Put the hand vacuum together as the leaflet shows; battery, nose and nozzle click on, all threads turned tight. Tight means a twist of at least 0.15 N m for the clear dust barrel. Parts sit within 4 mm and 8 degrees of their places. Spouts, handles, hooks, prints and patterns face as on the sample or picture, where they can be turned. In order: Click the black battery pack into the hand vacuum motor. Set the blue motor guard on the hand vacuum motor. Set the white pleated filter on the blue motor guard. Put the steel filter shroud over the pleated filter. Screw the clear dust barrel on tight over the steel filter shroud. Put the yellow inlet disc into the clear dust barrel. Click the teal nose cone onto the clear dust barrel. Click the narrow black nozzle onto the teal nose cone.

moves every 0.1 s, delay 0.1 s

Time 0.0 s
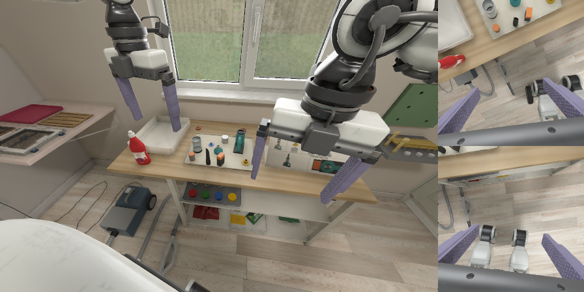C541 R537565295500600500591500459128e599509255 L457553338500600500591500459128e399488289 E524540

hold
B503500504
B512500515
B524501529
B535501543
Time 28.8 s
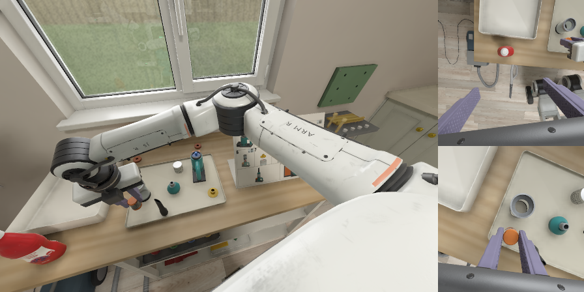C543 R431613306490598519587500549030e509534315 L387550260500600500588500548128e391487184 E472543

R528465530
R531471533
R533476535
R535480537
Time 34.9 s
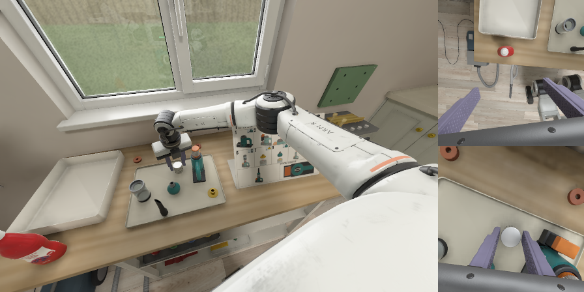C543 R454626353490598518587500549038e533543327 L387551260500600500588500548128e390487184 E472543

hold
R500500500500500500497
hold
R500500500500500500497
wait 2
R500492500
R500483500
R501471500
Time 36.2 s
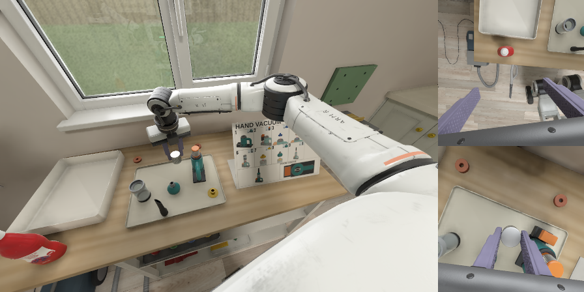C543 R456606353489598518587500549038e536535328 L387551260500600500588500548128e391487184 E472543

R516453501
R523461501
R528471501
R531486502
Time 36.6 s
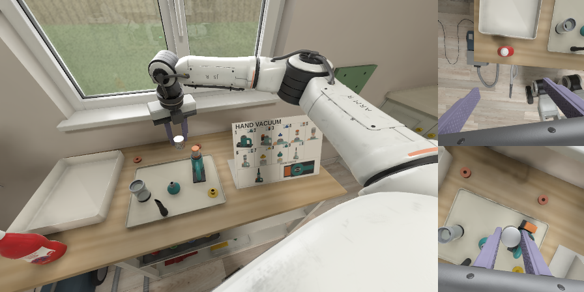C543 R464588353489598518587500549038e544525329 L387551260500600500588500548128e391487185 E472543

R531498501
R523507501
R514510501
R506507500
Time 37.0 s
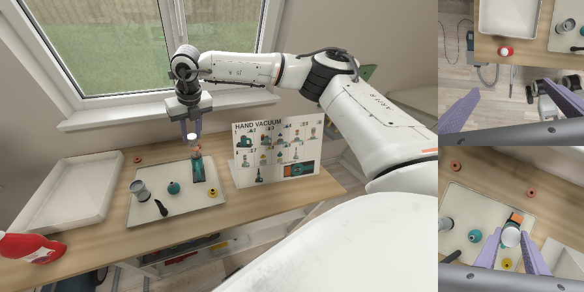C543 R476587354489598518587501549038e556524330 L387551260500600500588500548128e390487184 E472543

hold
hold
R500506500
R500512500
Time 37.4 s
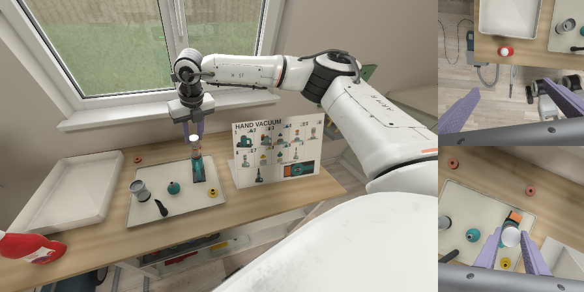C543 R476588354489598518587500549038e558525330 L387551260500600500588500548128e391487184 E472543

R500516500
R500516500501500500500
R500516500
R500515500
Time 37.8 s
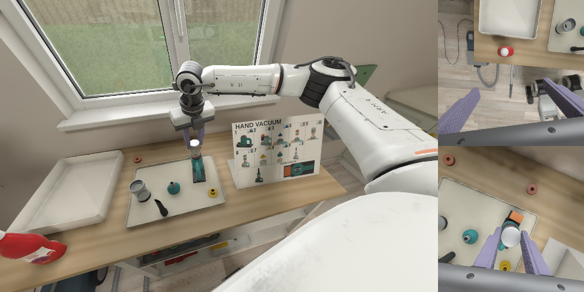C543 R476595354490598519587500549038e558528330 L387551260500600500588500548128e391487184 E472543

R500513500
R500511500
hold
R500501500
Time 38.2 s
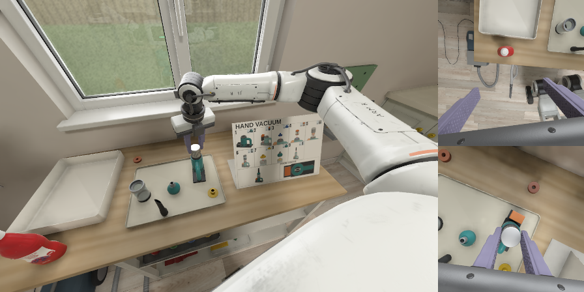C543 R477601354490598519587500549038e558531331 L387551260500600500588500548128e391487184 E472543

R500500500
hold
R500500500500500500509
hold
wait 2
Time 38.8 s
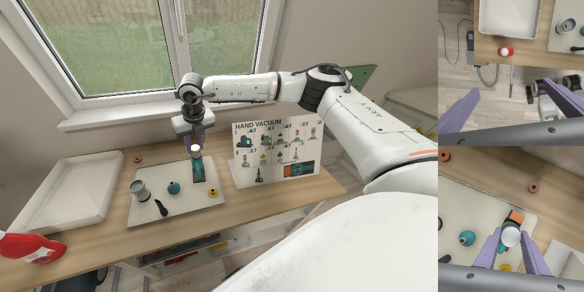C543 R477601354490598519587500549039e558531331 L387551260500600500588500548128e391487184 E472543

hold
hold
R500491500
R499482500e499488499
R495478497499500500500
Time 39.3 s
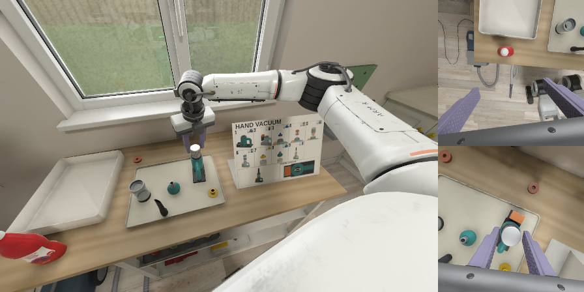C543 R476598354489598519587500549047e558530331 L387551260500600500588500548128e390487184 E472543

R490480492498499499500
R478487484498498498500
R466495477497497498517
R458504472496496498500
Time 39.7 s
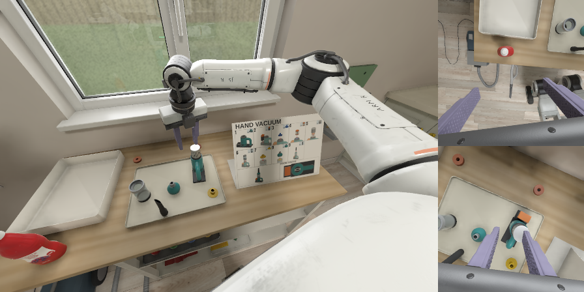C543 R469591349491598516586500551047e552525330 L387551260500600500588500548128e390487184 E472543

R457510471496496497500
R456514470495495497500
R457517470495495497500
R458519471495495497500
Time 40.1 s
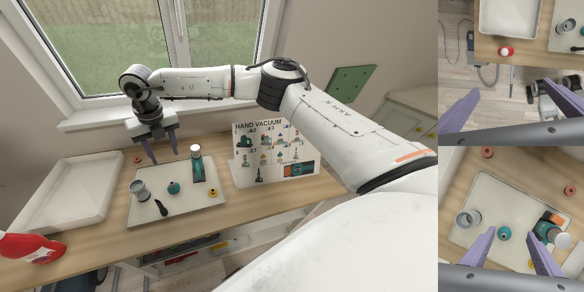C543 R450596336495600508582500557064e531527326 L387551260500600500588500548128e391487185 E472543

R459521472495495497500
R462521475496496498500
R467520478498497499500
R476515484499498499500
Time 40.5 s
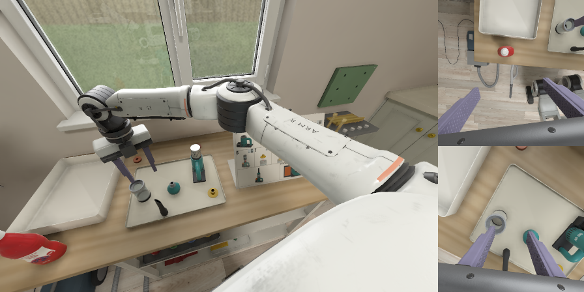C543 R435603325499600501579500561064e510533316 L387551260500600500588500548128e391487184 E472543

R484510490
R492506496
hold
hold
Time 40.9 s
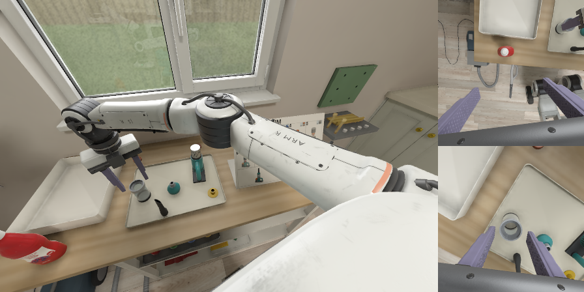C543 R427609320500600500578500563064e501537308 L387551260500600500588500548128e391487185 E472543

hold
R499506501
R498513501
R499518501
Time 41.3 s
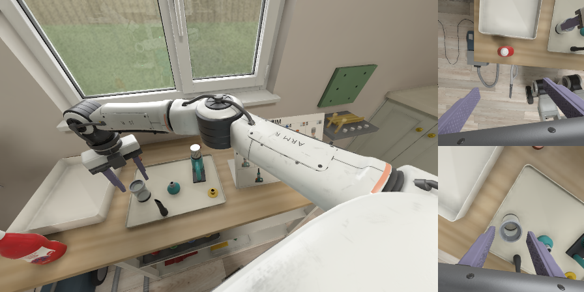C543 R427610321500600500578500563064e501537308 L387551260500600500588500548128e390487184 E472543

R500519500
R500517500
R500513500
R500507500
